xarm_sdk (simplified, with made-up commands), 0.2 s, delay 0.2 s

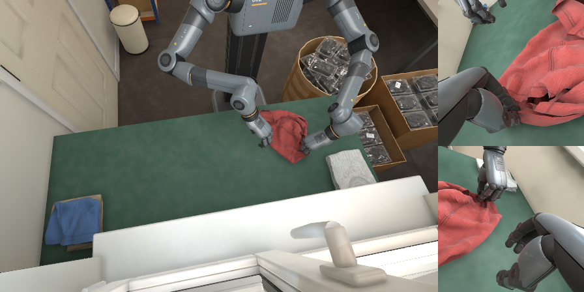R 547 -114 118, -1 0 -100, 77 63 -1, 40, tips 17 18 124, 26 75 125, 6 75 124, -15 75 121. L 602 102 28, 0 0 -100, -16 99 0, 0, tips 16 -37 125, 24 -51 125, 6 -48 125, -13 -48 121. Base. Camera 901 -366 974, -37 8 -93, 19 98 1
right.set_servo_cartesian([546.6, -114.4, 118.4, -179.3, -0.4, 129.4])
right.set_gripper_position(357)
right.move_thumb(17.0, 18.3, 123.6)
right.move_index(26.1, 75.0, 124.8)
right.move_middle(5.6, 75.2, 124.4)
right.move_ring(-15.1, 75.2, 121.3)
left.set_servo_cartesian([602.4, 102.5, 28.4, -179.9, 0.0, -170.6])
left.set_gripper_position(0)
left.move_thumb(15.9, -36.9, 124.6)
left.move_index(23.8, -51.1, 125.2)
left.move_middle(5.6, -48.4, 125.0)
left.move_ring(-12.7, -48.2, 121.2)
base.move(0.0, 0.0, 0.0)

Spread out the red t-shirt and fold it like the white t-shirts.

right.set_gripper_position(359)
right.move_thumb(16.9, 18.4, 123.6)
right.move_index(25.9, 75.0, 124.8)
right.move_middle(5.6, 75.8, 124.4)
right.move_ring(-15.4, 75.8, 121.3)
left.set_servo_cartesian([605.7, 103.7, 34.2, -179.9, 0.0, -169.6])
left.move_thumb(22.2, -76.1, 103.9)
left.move_index(21.9, -26.6, 113.2)
left.move_middle(5.6, -35.9, 118.2)
left.move_ring(-13.1, -48.3, 121.1)
base.move(-0.1, 0.0, 0.0)
